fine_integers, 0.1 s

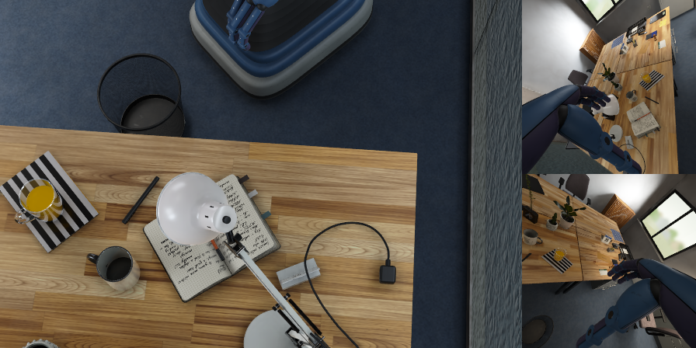R 628 85 1368, 0 0 -100, 100 0 0, 116, tips 15 -27 139, 23 111 142, 6 111 142, -11 111 137. L 483 585 1407, 0 0 -100, -100 0 0, 116, tips 15 27 139, 23 -111 142, 6 -111 142, -11 -111 137. Camera 927 1189 2709, -18 -28 -94, -77 64 -5
62771,8469,136807,-22218,-22211,19,11620,1502,-2701,13873,2305,11069,14224,607,11094,14215,-1056,11148,13747,48344,58451,140706,22210,-22196,2,11620,1506,2676,13883,2306,-11095,14215,599,-11080,14211,-1055,-11149,13747

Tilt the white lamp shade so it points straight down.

62782,8427,136838,-22218,-22211,19,11620,1502,-2701,13873,2305,11069,14224,607,11094,14215,-1056,11148,13747,48357,58413,140698,22210,-22196,2,11620,1506,2676,13883,2306,-11095,14215,599,-11080,14211,-1055,-11149,13747
